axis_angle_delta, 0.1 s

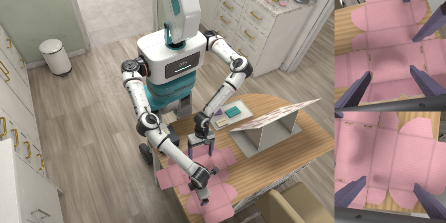R 620 -203 44, -4 11 -99, 98 -17 -6, 127. L 488 -86 60, 27 -8 -96, -21 -98 2, 104. Base. Camera 834 -520 1183, -50 31 -81, 52 85 1

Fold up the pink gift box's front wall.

right position: 0.5 -0.6 -0.7; rotation: 0.07 0.02 -1.00 1.9
left position: -0.3 -0.3 -2.9; rotation: 0.67 -0.59 0.45 1.1
base: 0.0 0.0 0.0
